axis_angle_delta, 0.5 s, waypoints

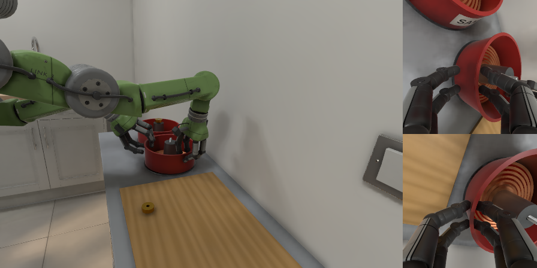R 602 61 940, -9 19 -98, -49 85 21, 0, tips 19 -5 145, 18 8 146, -18 7 146, -18 -6 145. L 477 180 942, 66 0 -75, 70 -36 61, 32, tips 18 24 146, 18 -24 146, -18 -24 146, -18 24 146. Base. Camera 398 -603 1293, 32 88 -36, 94 -32 7

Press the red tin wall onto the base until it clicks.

right position: 0.0 0.0 -0.1; rotation: 0.72 0.64 0.24 0.3; thumb: 0.0 3.6 -2.9; index: 0.0 -5.2 -5.7; middle: 0.0 -5.3 -5.9; ring: 0.1 5.1 -5.5
left position: 0.0 0.0 -0.2; rotation: 0.27 -0.17 -0.95 0.1; gripper: 1.7; thumb: 0.0 -0.7 0.0; index: 0.0 0.9 0.0; middle: 0.0 0.9 0.0; ring: 0.0 -0.9 0.0
base: 0.0 0.0 0.0
